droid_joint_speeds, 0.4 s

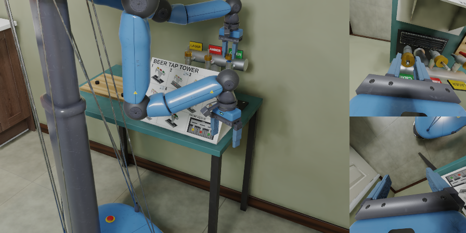R joints 41 -10 125 0 -113 -41, 290 -401 186, 1 -1 -100, 0 100 -1, 94. L joints -24 60 36 0 -96 45, 673 -52 295, -1 0 -100, -35 94 1, 34. Torso joints 771. Base. Camera -616 -1202 969, 55 66 -50, 76 -64 -1

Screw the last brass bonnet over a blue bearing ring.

[0.00, 0.00, 0.00, 0.00, 0.00, 0.00, 0.00, 0.00, 0.01, -0.12, 0.00, 0.11, 0.00, 0.74, 0.000, 0.000, 0.000, 0.000]
